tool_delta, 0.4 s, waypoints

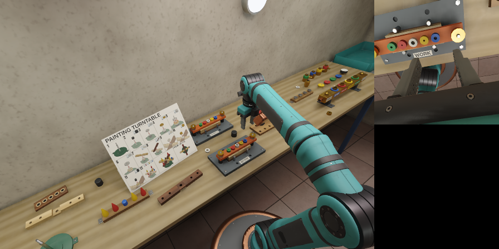R 233 646 746, 0 100 0, 85 0 53, 50. Base. Camera 840, -7 64 77, 99 11 0

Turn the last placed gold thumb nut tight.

R501475499501500500500 B500500500
